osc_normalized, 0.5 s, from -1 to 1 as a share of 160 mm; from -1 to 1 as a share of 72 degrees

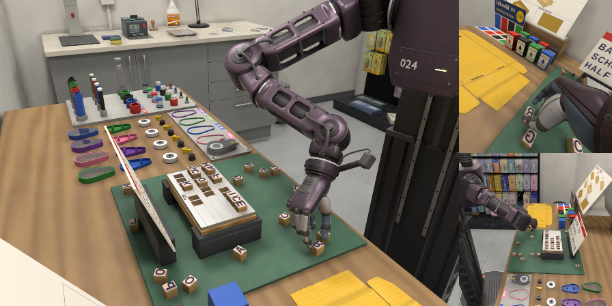R 409 1 41, 2 33 -94, 100 -6 0, 15, tips 13 20 104, 13 58 105, 5 36 62, -8 34 55, -18 33 50. Base. Camera 867 297 491, -57 -68 -46, -77 64 0

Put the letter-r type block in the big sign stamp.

[0.002, 0.000, -0.053, 0.000, 0.000, 0.000, 0.64, 0.000, 0.000, 0.000, 0.000, 0.000, 0.000, 0.000, 0.000, 0.000, 0.000, 0.000, 0.000, 0.000, 0.000, 0.000, 0.000, 0.000, 0.000]
